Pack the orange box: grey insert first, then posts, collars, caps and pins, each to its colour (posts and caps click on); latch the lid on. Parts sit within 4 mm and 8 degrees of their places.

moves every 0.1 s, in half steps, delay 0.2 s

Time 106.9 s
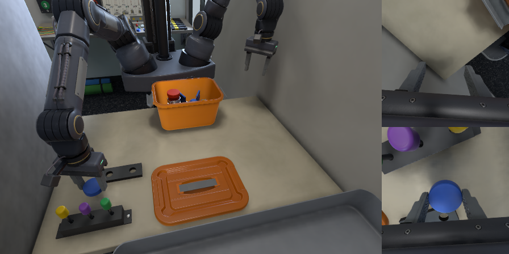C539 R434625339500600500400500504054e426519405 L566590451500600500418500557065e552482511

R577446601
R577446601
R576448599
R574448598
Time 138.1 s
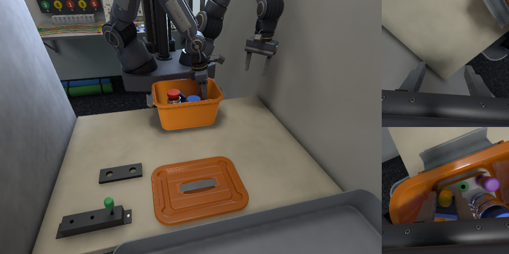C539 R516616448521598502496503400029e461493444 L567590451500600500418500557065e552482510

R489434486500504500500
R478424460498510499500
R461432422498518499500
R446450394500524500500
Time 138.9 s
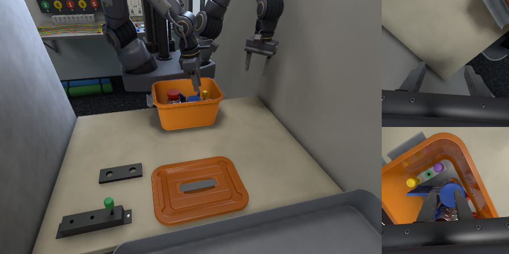C539 R504596423521598497477502403029e434486439 L566590451500600500418500557065e552482510

R438502379498528499500
R436506378498528499500
R440512380499528502500
R441514381499528502500
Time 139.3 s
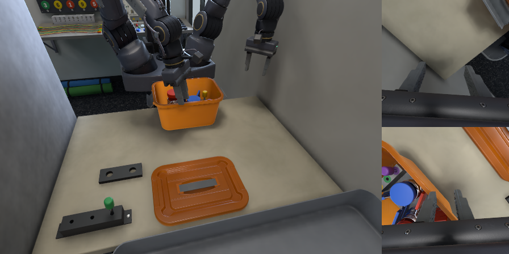C539 R491596396520598493457502410029e427489432 L566590451500600500418500557065e552482510

R438516379497528501500
R439516382497528501500
R439516382498528499500
R440516383498528499500
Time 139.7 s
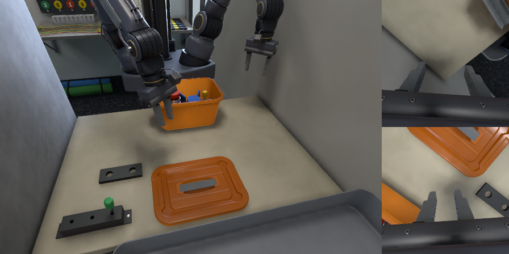C539 R478599370517598488439501420029e425496423 L566590451500600500418500557065e552482510

R438516379497528501500
R440516380499528502500
R438516379499528502500
R443516386498526499500
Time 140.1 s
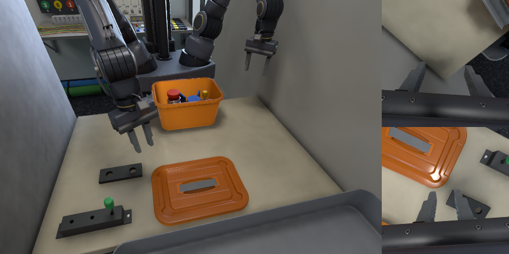C539 R465603345514598485424501435029e425508412 L566590451500600500418500557065e552482511

R448514398497524501500
R460512424497518501500
R474508449497512501500
R485504472498508499500
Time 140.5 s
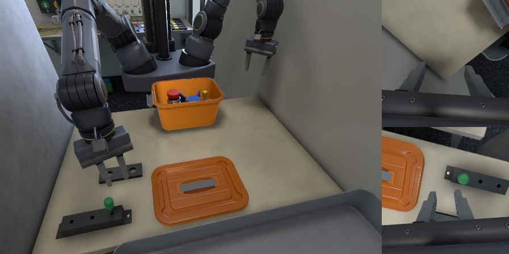C539 R453607322510598483414500450029e426525402 L566590451500600500418500557065e552482511

R496500491
hold
hold
hold
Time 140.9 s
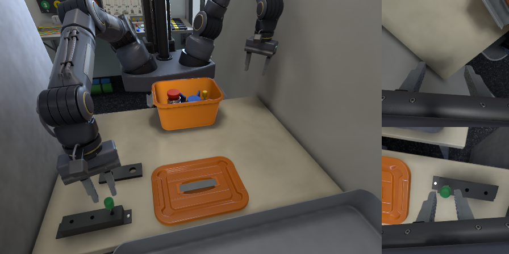C539 R451608316510598482411500454029e427530401 L566590451500600500418500557065e552482511

hold
R501498503
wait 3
R500514500500500500508
R500530500
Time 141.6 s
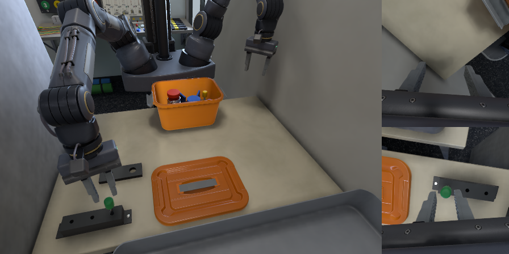C539 R451608316510598482411500454029e427530401 L566590451500600500418500557065e552482511

R499542502
R499540502
R499532502
R499518502
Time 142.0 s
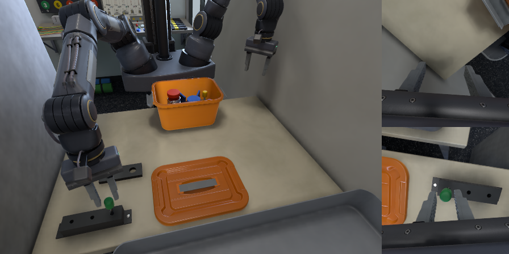C539 R451615316510598482411500454037e427534399 L566590451500600500418500557065e552482511

hold
hold
R501498503
hold
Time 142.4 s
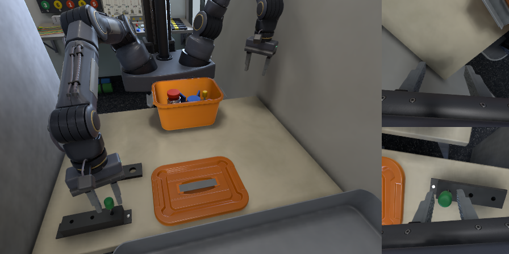C539 R451618316510598482411500454037e427535399 L566590451500600500418500557065e552482511

R501498503500500500462
hold
R499498502
hold
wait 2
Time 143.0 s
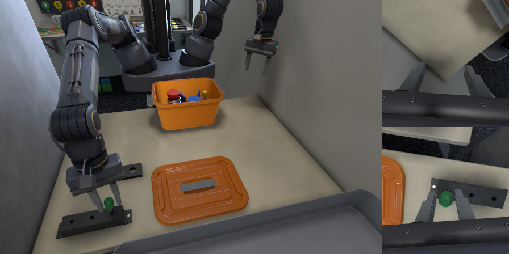C539 R451618316509598482411500454022e427535399 L566590451500600500418500557065e552482511

R504496504
R504482504
R504466504
R504448504
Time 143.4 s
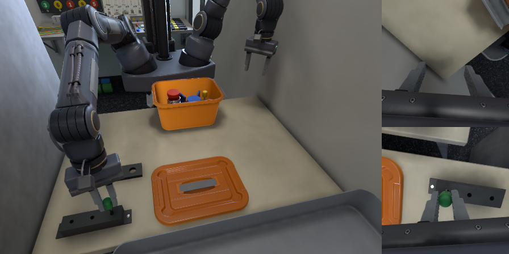C539 R450618316509598481411499454020e427534399 L566590451500600500418500557065e552482511

R507436508
R517436529
R527442554
R544452582
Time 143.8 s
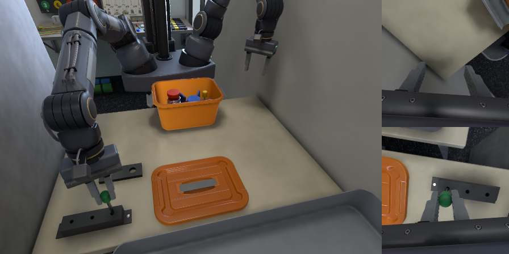C539 R451609316509598482411500454020e427530400 L566590451500600500418500557065e552482511

R554460601
R558464612
R558464612
R558464612
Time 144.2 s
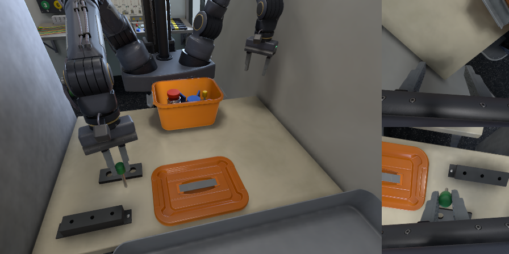C539 R461598335510598481411500454020e428507414 L566590451500600500418500557065e552482511

R560464613
R557466609
R557466609
R557466609
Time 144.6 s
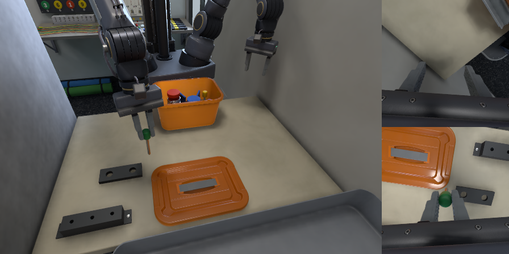C539 R474591358510598481411500454020e431493428 L566590451500600500418500557065e552482510

R559464610
R559466610
R557466609
R558468612
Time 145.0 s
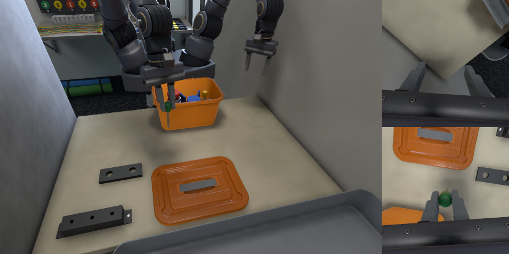C539 R486584381510598481411500454020e433485440 L566590451500600500418500557065e552482510

R558472612
R558484612
R560494613500498500500
R560510613
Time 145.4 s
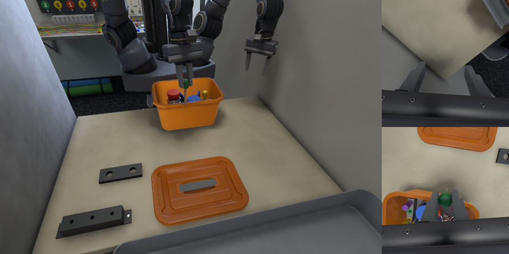C539 R499578405510598481411500454020e436481451 L566590451500600500418500557065e552482510

R559526610
R555546604
R548562591
R528578559
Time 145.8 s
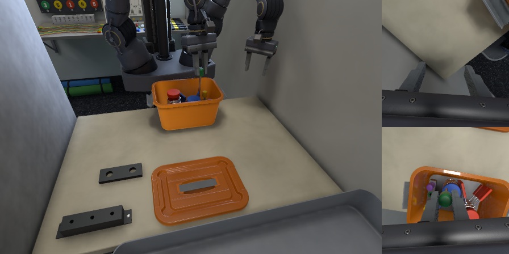C539 R512581428510598481412500453020e446481459 L566590451500600500418500557065e552482510

R512584529
R501568507
R497540501
R496518500
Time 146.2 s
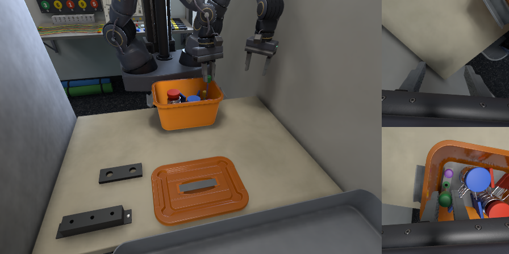C539 R518598439509598481412500453020e459485461 L567590451500600500418500557065e552482510

hold
hold
R497498501
hold
hold
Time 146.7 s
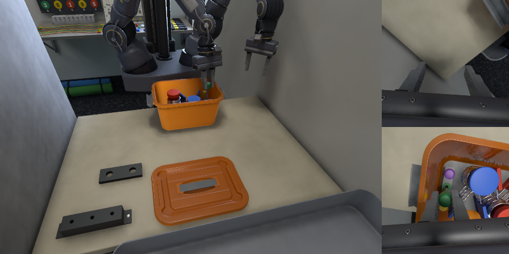C539 R518602439510598482412500453020e460486460 L567590451500600500418500557065e552482510

hold
R496500500
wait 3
R497504501497500496500
R497510501495500493500
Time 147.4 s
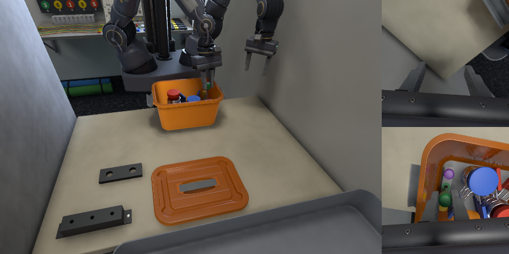C539 R517602439510598482412500453020e460486460 L567590451500600500418500557065e552482510

R497516501
R496520503496500498500
R497530501
R497538501
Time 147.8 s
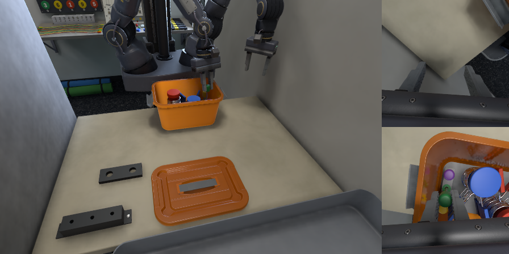C539 R517605439513597479412501453020e463487463 L566590451500600500418500557065e552482510

R497542501
R497538501
R497526501
R497514501
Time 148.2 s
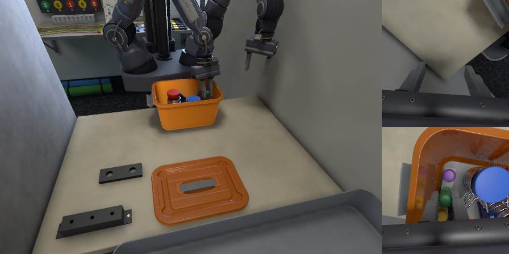C539 R517614439513597478412501453020e470491463 L567590451500600500418500557065e552482510

R497506501
hold
hold
hold
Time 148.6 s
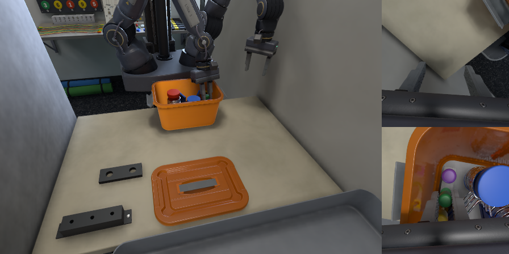C539 R517616438513597478412501453020e471492463 L566590451500600500418500557065e552482510

R497498501500500500510
hold
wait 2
R499492502
R499482502
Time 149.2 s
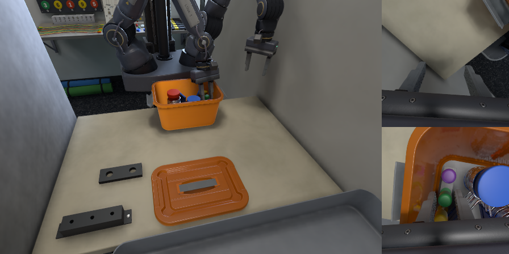C539 R517616438513597479412501453030e471492463 L566590451500600500418500557065e552482510

R499458502
R497432501e445468488
R496418485502494501500
R493420452504482502500
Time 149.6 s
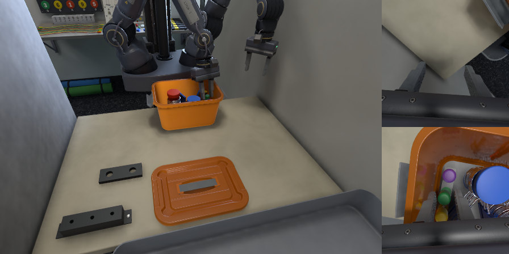C539 R517610439513597478412501453030e465488462 L567590451500600500418500557065e552482510

R490440417505468503500
R487472393506456505500
R484494380507450508500
R485502378505450507500
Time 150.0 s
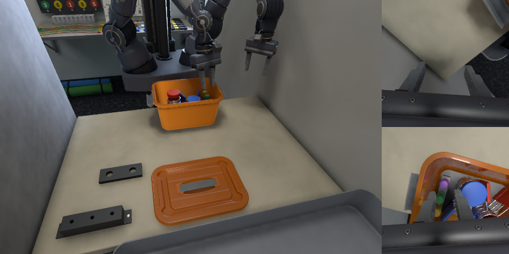C539 R516596426514598483421501439030e451486447 L566590451500600500418500557065e552482510

R483510377505450507500
R483524382505452507500
R484540385504454506500
R485552387501454507500
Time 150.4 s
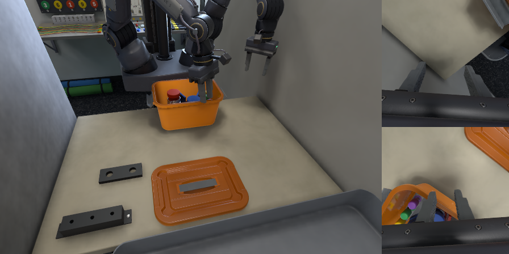C539 R513597400513599493448501415030e446497427 L566590451500600500418500557065e552482510

R486556390501454507500
R485556392501456507500
R484558389498456508500
R485560387498454508500
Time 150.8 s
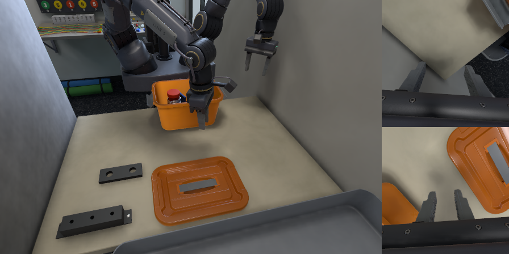C539 R511608376508600500479501402030e448515412 L566590451500600500418500557065e552482510

R486556394496456507500
R488550404497462505500
R491536428497470505500
R495524453496480503500
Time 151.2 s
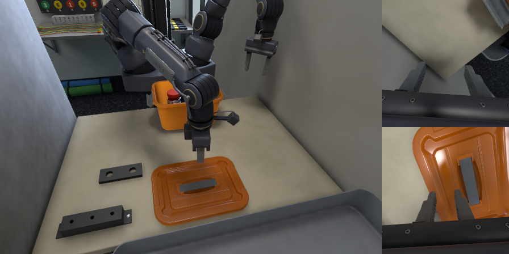C539 R507621353502600501510501401030e455539404 L566590451500600500418500557065e552482511

R497510474497490501500
R498500490497496501500
hold
hold
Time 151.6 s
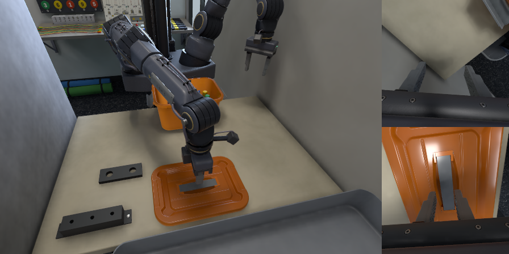C539 R506625343500600501522501403030e460551404 L566590451500600500418500557065e552482511

hold
hold
R501510503500500500508
R503522504500498500500
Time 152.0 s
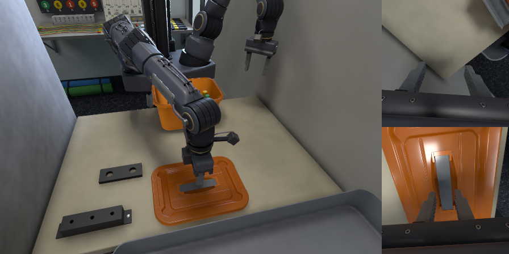C539 R507625343500600500523500403030e460551404 L566590451500600500418500557065e552482511

R502534505
R499536502
R496532503
R496524503
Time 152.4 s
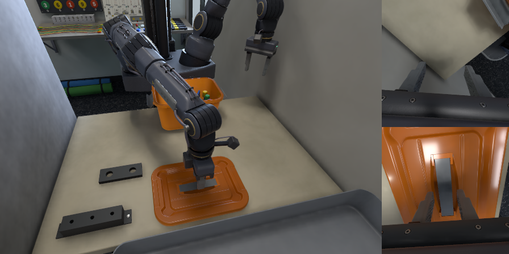C539 R507632343500600500524500403038e461556405 L566590451500600500418500557065e552482511

R496514503
R497508501
hold
R498504504
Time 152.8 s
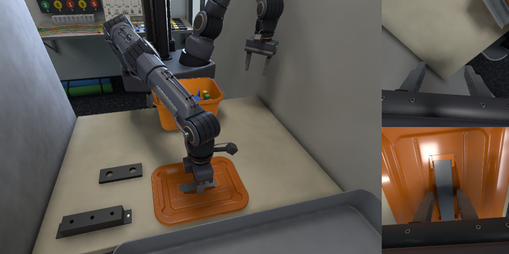C539 R507635343500600500524500403038e462558405 L566590451500600500418500557065e552482511

hold
hold
R498504504500500500481
hold
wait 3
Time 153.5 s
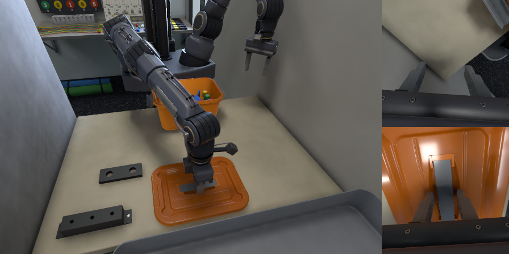C539 R507635343500600500524500403037e462559405 L566590451500600500418500557065e552482510

hold
R498498504500500500493
R498490504500500500504
R496480503
R496476503
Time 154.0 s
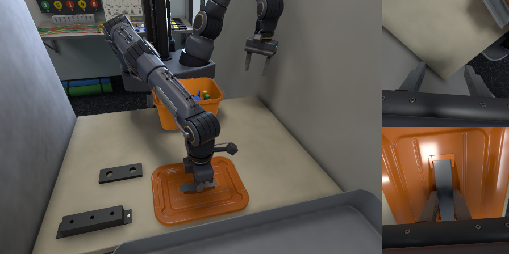C539 R507635343500600500524500403025e461558405 L566590451500600500418500557065e552482510

R496476503
R498478504
R499470502
R498464504
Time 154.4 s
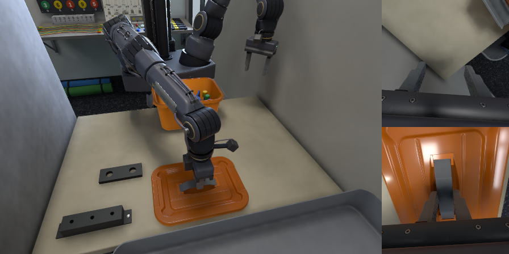C539 R507631343500600500524500403025e461554404 L566590451500600500418500557065e552482511

R497456514
R494450535
R489440557
R486426576
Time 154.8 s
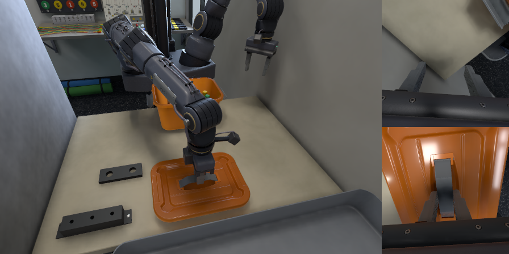C539 R507623345500600500524500403025e457543404 L566590451500600500418500557065e552482511

R486414589
R486410594
R487412597e455408540
R487416601
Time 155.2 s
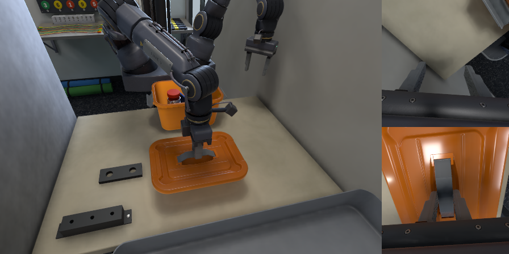C539 R505608361500600499524499403025e447518410 L566590451500600500418500557065e552482511

R485430605
R484454615502502501500
R484480624
R483494632
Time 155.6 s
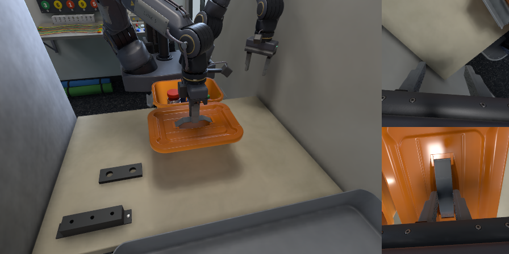C539 R502592382500600499524499403025e438501421 L566590451500600500418500557065e552482511

R481498631
R483498628
R483500622
R484502613
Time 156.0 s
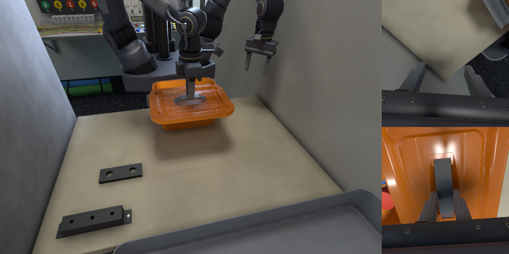C539 R498591409500600499523499403025e434491431 L566590451500600500418500557065e552482511

R486502594503502499500
R490502564
R494502539
hold
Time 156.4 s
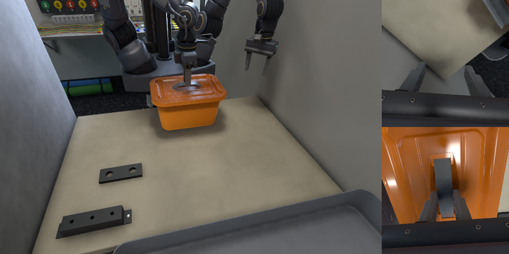C539 R496592431500600500522500402025e433486438 L566590451500600500418500557065e552482510

R499500506
hold
hold
R497502501
